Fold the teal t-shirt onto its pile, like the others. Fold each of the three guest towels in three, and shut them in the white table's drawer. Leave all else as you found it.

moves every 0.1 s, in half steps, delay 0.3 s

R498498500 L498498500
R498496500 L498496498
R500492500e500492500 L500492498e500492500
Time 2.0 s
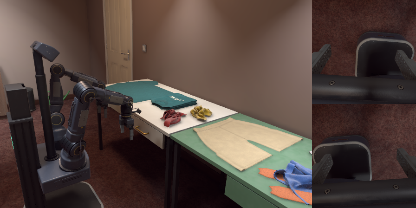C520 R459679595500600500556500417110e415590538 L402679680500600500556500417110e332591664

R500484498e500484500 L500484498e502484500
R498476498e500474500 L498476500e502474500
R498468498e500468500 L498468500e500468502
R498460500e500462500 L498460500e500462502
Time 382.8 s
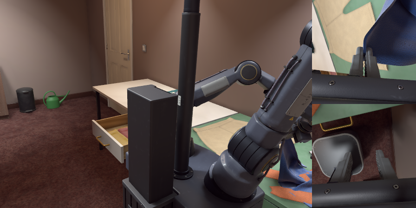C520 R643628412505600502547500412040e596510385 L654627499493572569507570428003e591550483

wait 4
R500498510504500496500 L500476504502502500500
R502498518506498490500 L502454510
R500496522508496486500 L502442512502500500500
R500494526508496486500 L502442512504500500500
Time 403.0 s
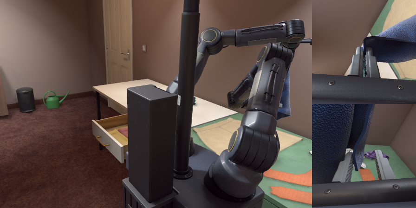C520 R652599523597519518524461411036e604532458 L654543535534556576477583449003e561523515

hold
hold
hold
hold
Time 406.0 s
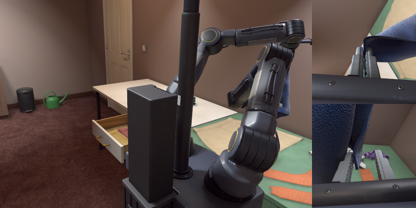C520 R652599523597519518524461411036e604532458 L654543535534556576477583449003e561523515

R512500500
R512500500
R512500500
R512500500
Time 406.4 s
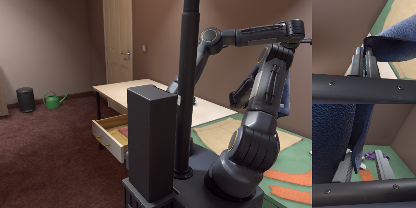C520 R654599524597519518524461411036e605533459 L654543535534556576477583449003e561523515

R512498500
R508498500
R504498498
hold
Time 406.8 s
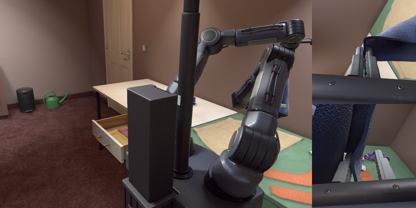C520 R658600524597519518524461411036e607534458 L654543535534556576477583449003e561523515

hold
hold
hold
hold
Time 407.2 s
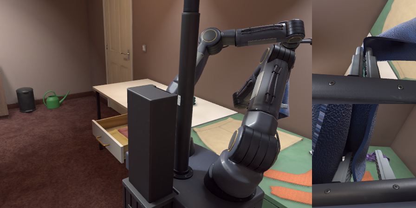C520 R659600524597519518524461411036e607534458 L654543535534556576477583449003e561523515

hold
hold
hold
hold
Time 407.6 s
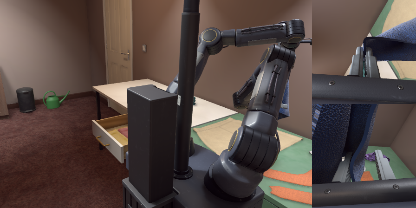C520 R659600524597519518524461411036e607534458 L654543535534556576477583449003e561523515

hold
hold
hold
hold
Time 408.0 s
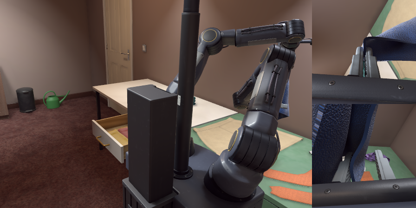C520 R659600524597519518524461411036e607534458 L654543535534556576477583449003e561523515

hold
hold
hold
hold
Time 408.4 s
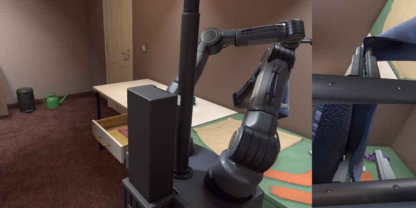C520 R659600524597519518524461411036e607534458 L654543535534556576477583449003e561523515

hold
hold
hold
hold
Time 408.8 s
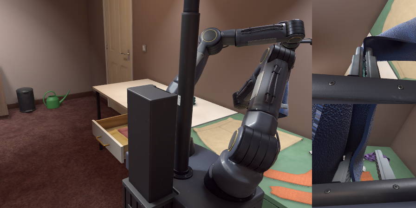C520 R659600524597519518524461411036e607534458 L654543535534556576477583449003e561523515

hold
hold
hold
hold
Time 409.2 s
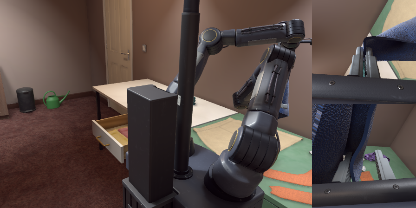C520 R659600524597519518524461411036e607534458 L654543535534556576477583449003e561523515

hold
hold
hold
hold
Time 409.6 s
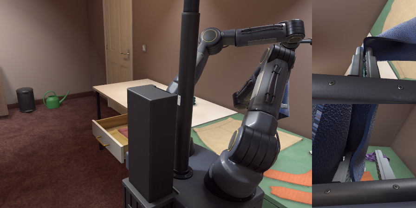C520 R659600524597519518524461411036e607534458 L654543535534556576477583449003e561523515

hold
hold
hold
hold
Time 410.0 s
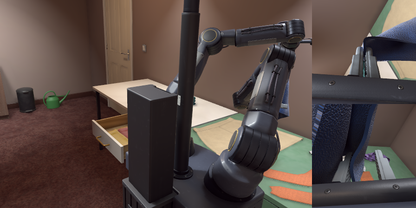C520 R659600524597519518524461411036e607534458 L654543535534556576477583449003e561523515

hold
hold
hold
hold
hold
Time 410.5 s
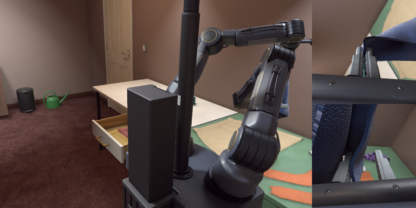C520 R659600524597519518524461411036e607534458 L654543535534556576477583449003e561523515

hold
hold
hold
hold
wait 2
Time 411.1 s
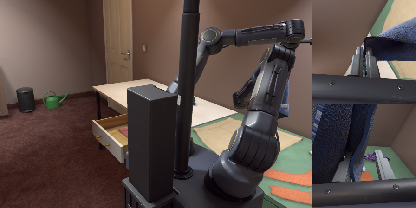C520 R659600524597519518524461411036e607534458 L654543535534556576477583449003e561523515

R498500500500500500488
R498500502500500500476
R498500504
R496500502500500500464
R496500502
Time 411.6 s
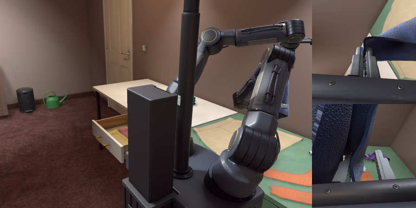C520 R658600525597519518524460411036e607534458 L654543535534556576477583449003e561523515

R498500502
hold
R498500498
hold
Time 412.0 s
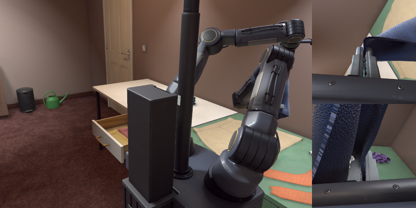C520 R658600526597519518524460411003e607534459 L654543535534556576477583449003e561523515

hold
hold
hold
hold
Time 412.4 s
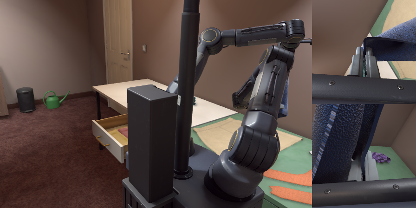C520 R658600526597519518524460411003e607534459 L654543535534556576477583449003e561523515

hold
hold
hold
hold
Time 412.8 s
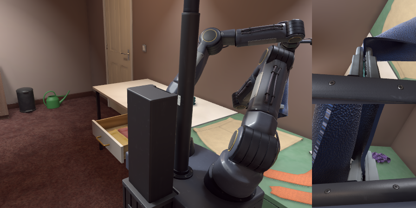C520 R658600526597519518524460411003e607534459 L654543535534556576477583449003e561523515

hold
hold
hold
hold
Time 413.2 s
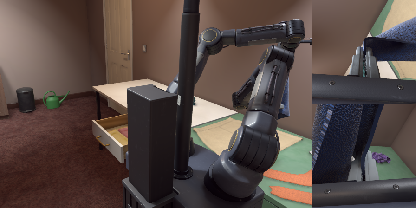C520 R658600526597519518524460411003e607534459 L654543535534556576477583449003e561523515

hold
hold
hold
hold
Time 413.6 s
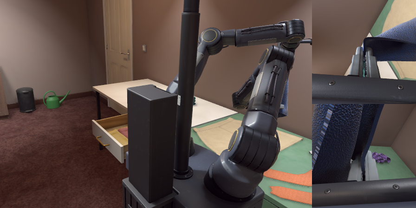C520 R658600526597519518524460411003e607534459 L654543535534556576477583449003e561523515

hold
hold
hold
hold
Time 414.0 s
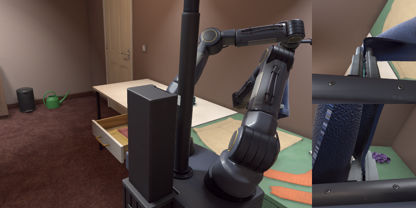C520 R658600526597519518524460411003e607534459 L654543535534556576477583449003e561523515

hold
hold
hold
hold
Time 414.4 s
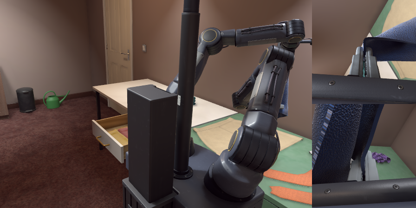C520 R658600526597519518524460411003e607534459 L654543535534556576477583449003e561523515

hold
hold
hold
R500496492504492502500 L496500502500502500500
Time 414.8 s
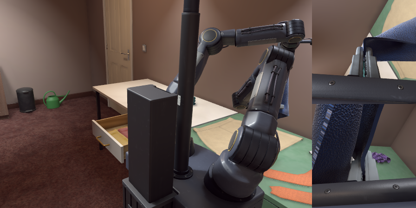C520 R658600526597519518524460411003e607534459 L654543535534556576477583449003e561523515

R500494486508484504500 L492500504500504500500
R500492480508480504500 L490498504500504500500
R498490480508478504500 L490498506500504500500
R498490482508476504500 L490498508498506500500
R498490482510476506500 L488498508498506500500
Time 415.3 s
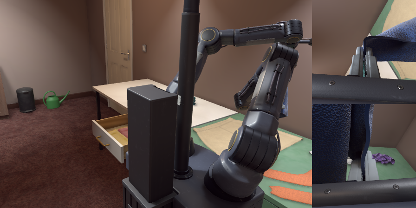C520 R658599523594520528533465413003e609530454 L653543536535556575476583449003e559522517

R498488482510476506500 L486498508500506500500
R498486482510474506500 L488500508500506502500
R498486484510472506500 L488500510
R496486486508472506500 L486500508500506500500
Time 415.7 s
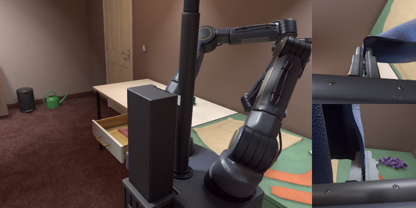C520 R658598520588520544548471417003e611526446 L651543538538557573474582449003e556522519

R496486488506472508500 L484498510500508500500e476498520
R494484488502470510500 L484498512498508500500
R494484490498470510500 L484500512498508502500
R494486488496470512500e523494426 L482498512498508502500
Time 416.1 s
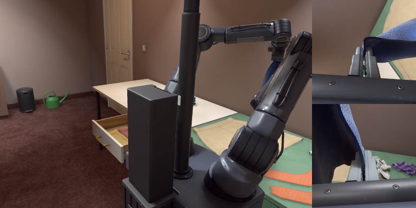C520 R658595517574521564567480429003e616521431 L648543540541557571471582451003e550520523

R492492492496474510500e551518419 L484498510498506500500
R494490492498480508500e569538417 L488498508500506500500
R498486494500482506500e561540423 L490500506
R496482494500480506500e545534433 L488496506500504500500
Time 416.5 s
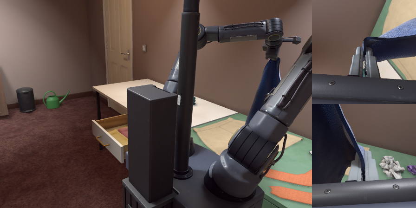C520 R656592515557528577582485445003e622520415 L645543543545558568468581451003e545519525

R492480492498474508500e539536427 L484498510498506500500
R492478492498470510500e529534427 L480500514498508502500
R494476492498466512500e519530436 L480500514498510502500
R492474492498466512500e511522448 L482498512500510500500
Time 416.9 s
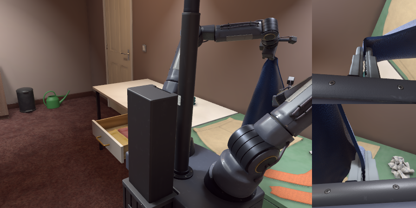C520 R656590514545531584589488456003e630526402 L644544545547559566466581452003e542519526

R492474490496466512500 L480498512500510500500
R494476490494468508500 L482498510498510500500
R498474490488472494500e476476500 L484498510494514498500
R500472490484478482500e456452519 L484498510494518496500
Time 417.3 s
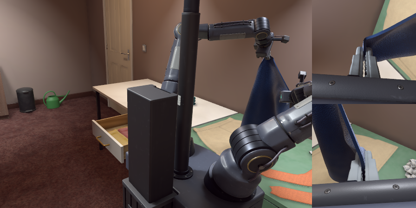C520 R654584512518536591598497482003e634532386 L640544548552560562462580454003e533517528

R500468492482480478500e448448527 L480498510492520494500
R502470490482480476500e452456527 L482498508492520494500
R504470490482480476500e458464527 L486498508492520494500
R506468490480480476500e464470527 L486498506492520494500
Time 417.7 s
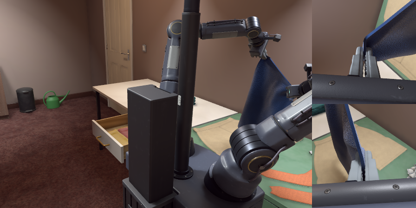C520 R655578510505546589599487501003e626524389 L637544551560561552458579455003e524516529

R506470490480480476500e467474529 L486498506492520494500
R506470490482480476500e465474533 L486496504494520494500
R504468490482480476500e465476537 L488496502494518494500
R504468490482482478500e465480537 L490496502492518496500
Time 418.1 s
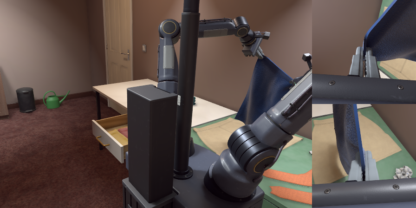C520 R656572508501558581594471520003e618517394 L634544552570561538455578457003e515516529

R504474490482482478500e469484537 L492498500492518496500
R504474492484484476500e465482539 L492498498494518494500
R506476492486498474500e451478535 L492498494494516496500
R508476492488508474500e437478531 L494496494494512496500
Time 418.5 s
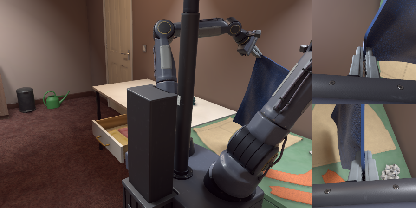C520 R657565506500569572583460538003e610512402 L632543553576560524452578459003e510517530

R508476492490512472500e433480531 L494496494496510496500
R508478492492514472500e431482531 L494498494496510498500
R508476492492514472500e431486533 L496498494496512498500
R508476492492514474500e433492535 L496498496496512498500
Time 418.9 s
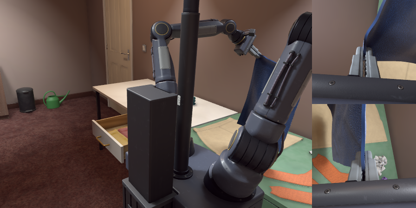C520 R659561505513574566577451541003e601509407 L631543552580558515451578460003e508518532

R508478492492514474500e435496537 L496498494496510498500
R508478492492512474500e437500537 L496498494496508496500
R506478492492512476500e443502535 L496496494496508496500
R506480492494512476500e443506537 L496496494496510498500
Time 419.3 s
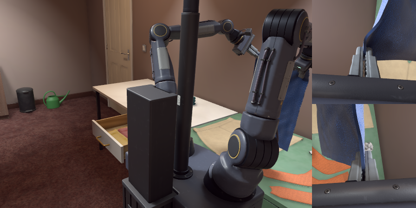C520 R661555504536574557568437537003e582506416 L631543552582557505449577462003e506521536

R504482492494510478500e445510539 L496496494496510498500
R504482492494510480500e447514541 L498496494496508498500
R504482492494510480500e449516541 L498498494496508498500
R502486494494508482500e457516537 L498498494498506498500
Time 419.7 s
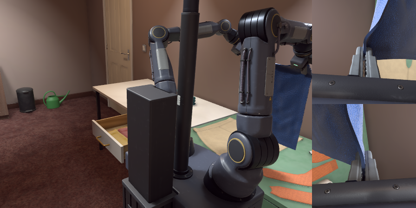C520 R662551503553569549560428536003e570507424 L630543551583555498448577463003e505524539

R500492494e476510522
R500496494500502496500e492504508
hold
hold
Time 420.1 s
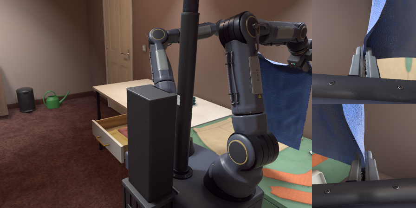C520 R662548502563564543553423536003e562509430 L630542551584554493447577464003e505526541

hold
hold
R500500496
hold
